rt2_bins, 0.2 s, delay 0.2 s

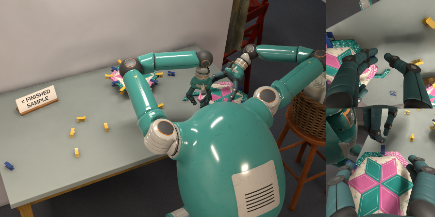R 345 -185 910, -20 78 -59, 97 25 -1, 123, tips 0 -71 145, 12 70 147, -12 69 147. L 328 -72 901, 0 0 -100, 42 91 0, 13, tips 0 16 144, 12 -14 145, -12 -14 145. Base. Camera -889 784 2182, 65 -36 -67, -45 -89 5

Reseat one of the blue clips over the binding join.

0 127 131 127 130 125 125 6 128 128 128 128 128 128 128 128 128 128 130 127 128 128 75 213 128 128 128 128 128 128 128 128 128 128 128 128
